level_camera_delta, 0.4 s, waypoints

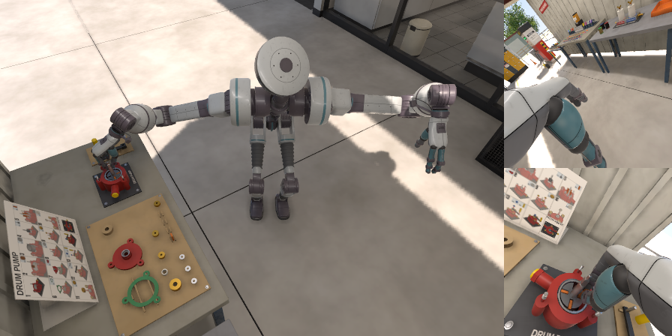R -672 1127 1001, -5 100 -7, -92 -7 -38, 0, tips 22 46 152, 25 67 155, 9 55 79. L 706 971 909, 0 100 0, -2 0 100, 119, tips 21 14 152, 30 -130 154, 6 -130 154. Base. Camera 1230, 0 75 66, 100 0 0

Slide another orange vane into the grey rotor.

R500508500500499500500t503512496i502488496m500500500 B500500500
